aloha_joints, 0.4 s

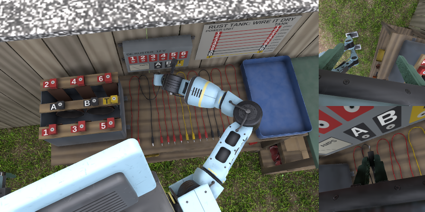R joints 129 67 -118 105 -115 48 -104, 589 -397 945, 59 0 -81, -35 -90 -25, 12. L joints 144 71 -95 127 -67 102 -53, 356 317 1101, 0 -1 -100, 93 -36 0, 110. Torso joints 431. Base. Camera 123 -149 2075, 28 -15 -95, -45 -89 1
[2.517, 1.240, -1.658, 2.221, -1.177, 1.784, -0.925, 1.00, 2.260, 1.166, -2.066, 1.828, -2.014, 0.839, -1.817, 0.10, 0.431, 0.000, 0.000, 0.000]

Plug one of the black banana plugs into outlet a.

[2.518, 1.240, -1.658, 2.222, -1.177, 1.785, -0.924, 1.00, 2.249, 1.126, -2.057, 1.787, -1.988, 0.837, -1.823, 0.00, 0.431, 0.000, 0.000, 0.000]
